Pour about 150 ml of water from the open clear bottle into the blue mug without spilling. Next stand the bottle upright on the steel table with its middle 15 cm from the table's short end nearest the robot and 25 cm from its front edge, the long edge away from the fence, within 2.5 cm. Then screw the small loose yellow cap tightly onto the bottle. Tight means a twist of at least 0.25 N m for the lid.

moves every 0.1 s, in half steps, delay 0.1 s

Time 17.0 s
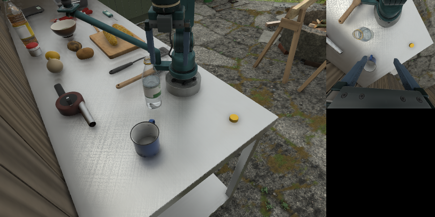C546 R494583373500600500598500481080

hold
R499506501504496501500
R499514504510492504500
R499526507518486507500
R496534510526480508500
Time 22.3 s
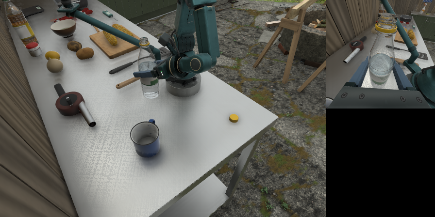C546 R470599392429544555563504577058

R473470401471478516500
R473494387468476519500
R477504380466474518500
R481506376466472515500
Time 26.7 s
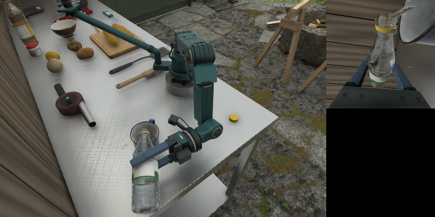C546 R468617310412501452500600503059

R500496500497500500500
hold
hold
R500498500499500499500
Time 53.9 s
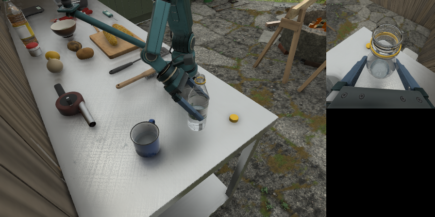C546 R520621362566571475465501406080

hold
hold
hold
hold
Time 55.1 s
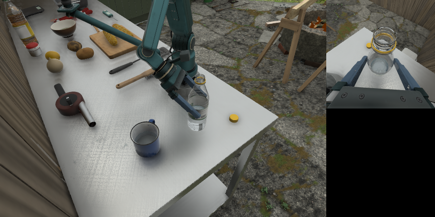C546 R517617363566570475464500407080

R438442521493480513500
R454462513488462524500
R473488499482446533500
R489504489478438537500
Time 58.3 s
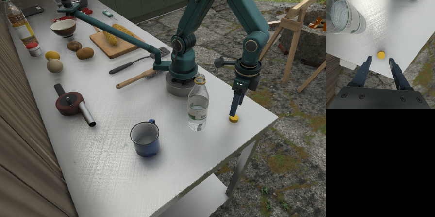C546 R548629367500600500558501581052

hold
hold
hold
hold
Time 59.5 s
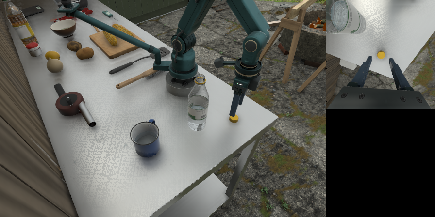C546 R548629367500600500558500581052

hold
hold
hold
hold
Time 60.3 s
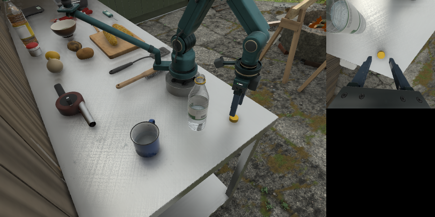C546 R548629367500600500558500581052

hold
hold
hold
hold
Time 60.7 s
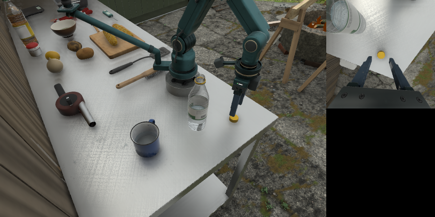C546 R548629367500600500558500581052

hold
hold
hold
hold
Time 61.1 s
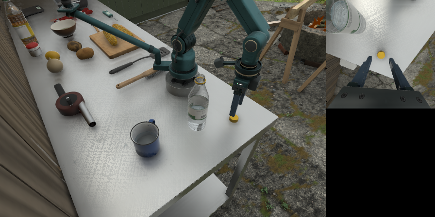C546 R548629367500600500558500581052

hold
hold
hold
hold
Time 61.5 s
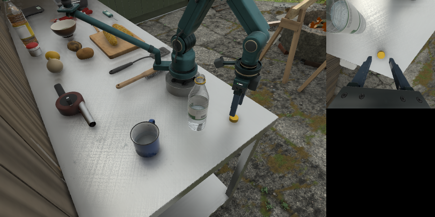C546 R548629367500600500558500581052

hold
hold
hold
hold
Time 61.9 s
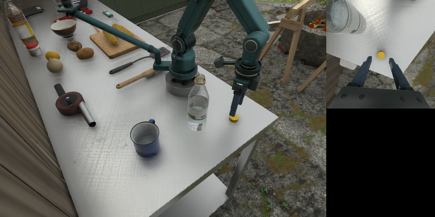C546 R548629367500600500558500581052

hold
hold
hold
hold
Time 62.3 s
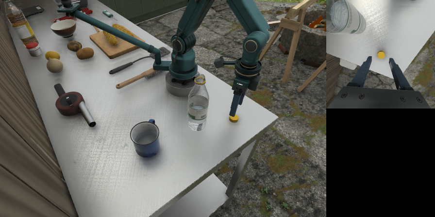C546 R548629367500600500558500581052

hold
hold
hold
hold
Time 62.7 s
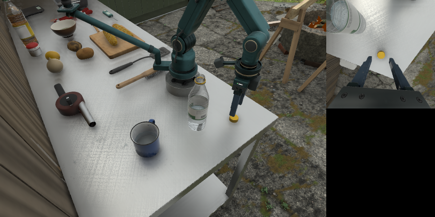C546 R548629367500600500558500581052

hold
hold
hold
hold
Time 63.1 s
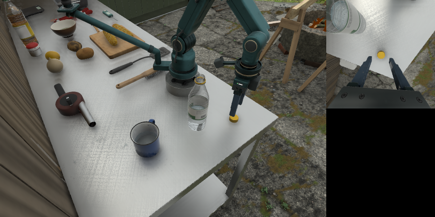C546 R548629367500600500558500581052

hold
hold
hold
hold
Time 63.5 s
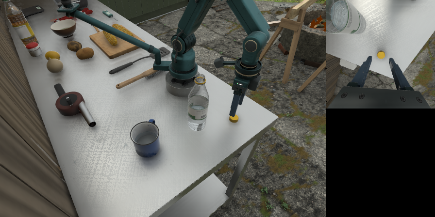C546 R548629367500600500558500581052

R503522500
R504546499
R504560499
R503556500
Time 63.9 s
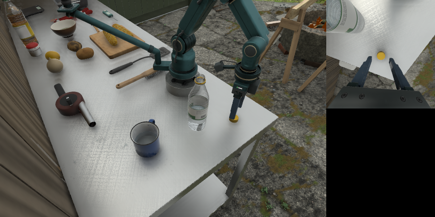C546 R548633367500600500558500581052

R501544501
R499530501
R500516500
hold
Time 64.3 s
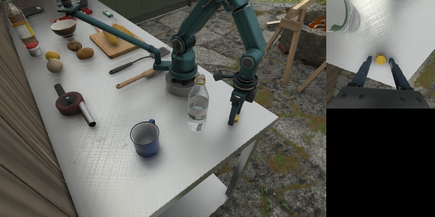C546 R549641367500600500558500581052

R500502500
R500500500500500500460
R500500500500500500460
R500500500500500500463
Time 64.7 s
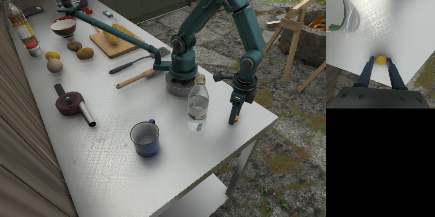C546 R549642367500600500558500581031

hold
hold
hold
hold
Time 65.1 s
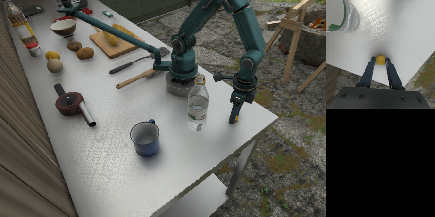C546 R549642367500600500558500581030

hold
hold
hold
hold
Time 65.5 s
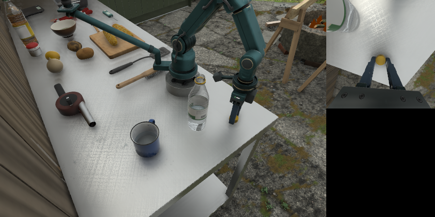C546 R549642367500600500558500581030

hold
hold
hold
hold
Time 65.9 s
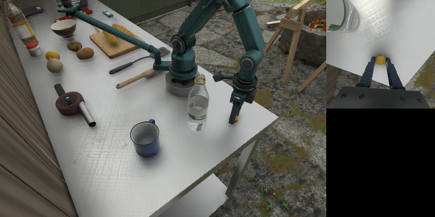C546 R549642367500600500558500581030

R501478499500494500500
R503454494500484500500
R504432490499462499500
R503422486499444501500
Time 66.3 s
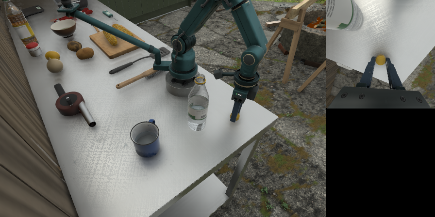C546 R549639367500600500555500583030

R501422484497430503500
R497426483497426503500
R491432483496424501500
R486436483496422501500
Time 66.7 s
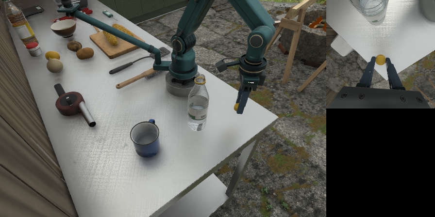C546 R549624364499600498514502599030

R479434485496422501500
R471432486496422501500
R466426489496424501500
R459420494496424501500
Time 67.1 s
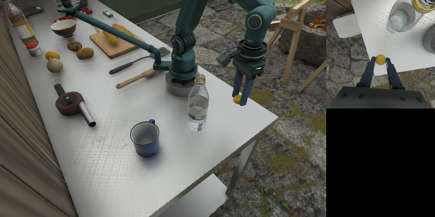C546 R545611361501600495467505594030

R453412502494422500500
R449408512496422499500
R445412519494422500500
R440422522497422503500
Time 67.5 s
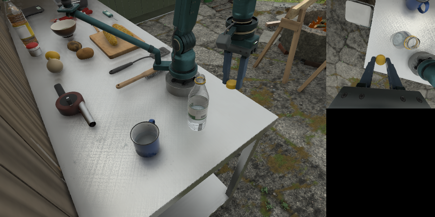C546 R538598362504600493432508572030

R437440519497422506500
R435460512502424507500
R435482504504426510500
R436498497509432511500
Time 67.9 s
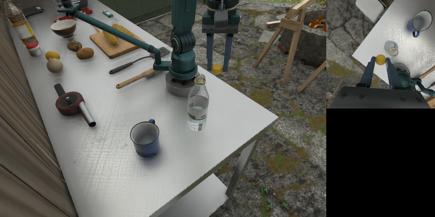C546 R525585365505600494404506528030

R446510492509444508500
R457514489507458507500
R476512490504474504500
hold
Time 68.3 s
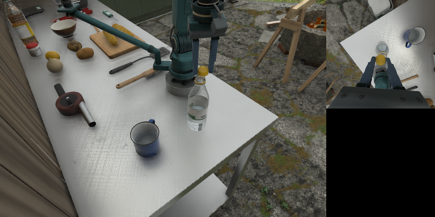C546 R516587364501600500400501495030

R499502499
hold
hold
hold
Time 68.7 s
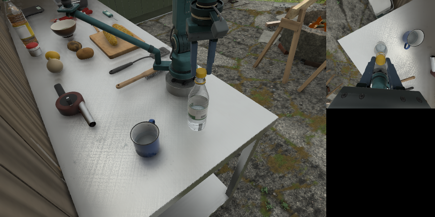C546 R515587364500600500400500492030

hold
hold
hold
hold
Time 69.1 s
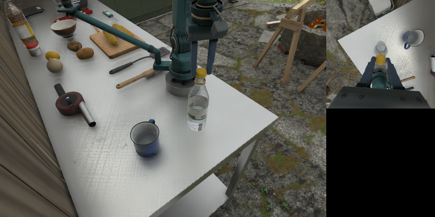C546 R515587364500600500400500492030

hold
hold
hold
hold
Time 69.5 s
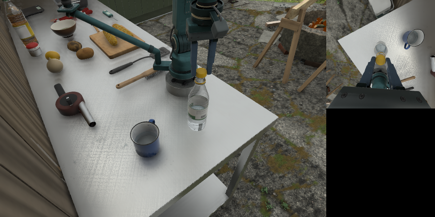C546 R515587364500600500400500492030

hold
hold
hold
hold
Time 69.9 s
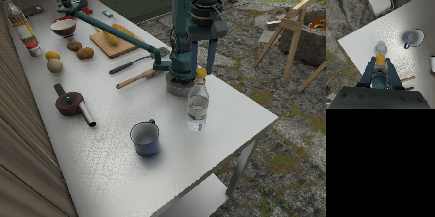C546 R515587364500600500400500492030

hold
hold
hold
hold
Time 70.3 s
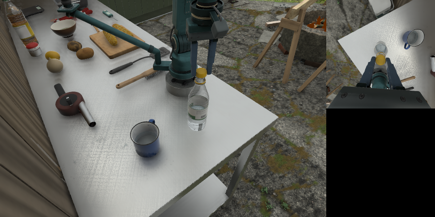C546 R515587364500600500400500492030

R499502501
R499506501
R499510501
R500514500
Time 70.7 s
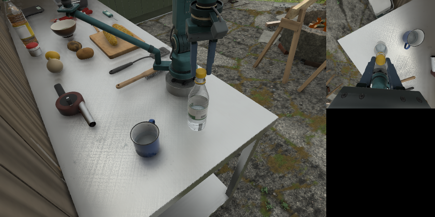C546 R515588364500600500400500492030

R500516500
R500516500
R500512500
hold
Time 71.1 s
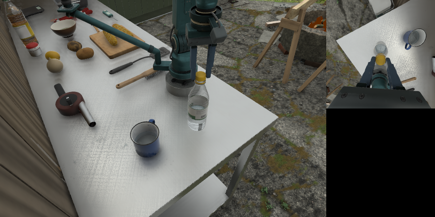C546 R515591364500600500400500492030

hold
hold
hold
hold
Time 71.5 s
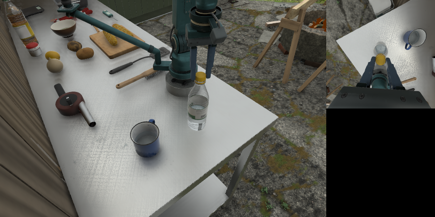C546 R515591364500600500400500492030

hold
hold
hold
hold
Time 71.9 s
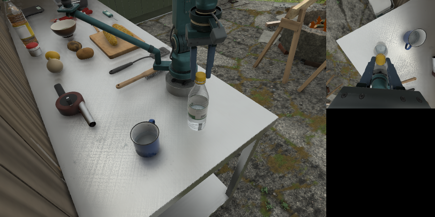C546 R515591364500600500400500492030

hold
hold
R500508500500512500500
R500512500500528500500
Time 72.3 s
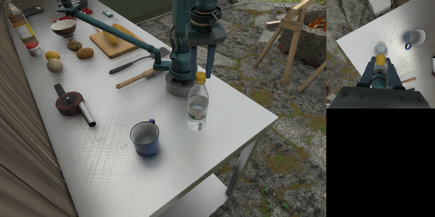C546 R515591364500600500400500493030

R500512500500564500500
R501512499500598500500
R501512499501622501500
R501512499501630501500
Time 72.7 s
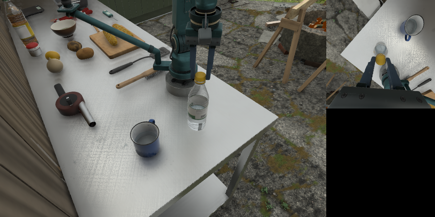C546 R515591364500600499406500534030

R500512500500632500500
R500512500500632500500
R500512500501632499500
R501512499501632499500
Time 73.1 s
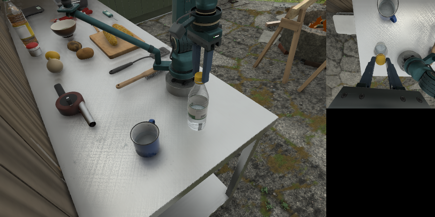C546 R515591364500600499459501591030

R501512499501632499500
R501512499500632500500
R500510500500632500500
R500510500501632499500
